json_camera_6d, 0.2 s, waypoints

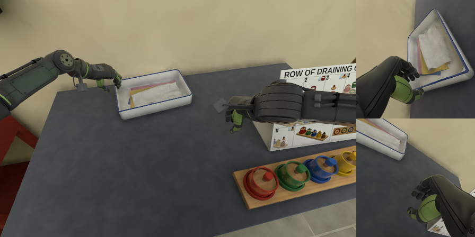R 169 18 519, -2 64 77, 0 -77 64, 28, tips 15 25 124, 21 68 125, 4 68 125, -12 69 122, -27 71 109. L -286 -135 712, -6 41 91, -83 49 -28, 28, tips 15 -26 124, 21 -69 125, 4 -69 126, -12 -69 121, -27 -71 109. Base. Head 0 50. Camera 568, 0 -64 -77
{"right": {"position": [0.169, 0.018, 0.519], "rotation": [-1.000, -0.009, -0.013, -0.001, -0.769, 0.640], "gripper": 0.028, "thumb": [0.015, 0.025, 0.124], "index": [0.021, 0.068, 0.125], "middle": [0.004, 0.068, 0.125], "ring": [-0.012, 0.069, 0.122], "little": [-0.027, 0.071, 0.109]}, "left": {"position": [-0.286, -0.135, 0.712], "rotation": [0.559, 0.771, -0.305, -0.827, 0.490, -0.276], "gripper": 0.028, "thumb": [0.015, -0.026, 0.124], "index": [0.021, -0.069, 0.125], "middle": [0.004, -0.069, 0.126], "ring": [-0.012, -0.069, 0.121], "little": [-0.027, -0.071, 0.109]}, "base": [0.000, 0.000, 0.000], "head": [0.000, 0.873]}

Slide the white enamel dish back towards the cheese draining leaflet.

{"right": {"position": [0.170, 0.018, 0.518], "rotation": [-1.000, -0.010, -0.014, -0.001, -0.769, 0.639], "gripper": 0.029, "thumb": [0.015, 0.025, 0.124], "index": [0.021, 0.068, 0.125], "middle": [0.004, 0.068, 0.125], "ring": [-0.012, 0.069, 0.122], "little": [-0.027, 0.071, 0.109]}, "left": {"position": [-0.293, -0.132, 0.709], "rotation": [0.566, 0.767, -0.302, -0.822, 0.496, -0.281], "gripper": 0.028, "thumb": [0.015, -0.026, 0.124], "index": [0.021, -0.069, 0.126], "middle": [0.004, -0.069, 0.126], "ring": [-0.012, -0.069, 0.121], "little": [-0.027, -0.071, 0.109]}, "base": [0.001, -0.001, -0.008], "head": [0.000, 0.873]}
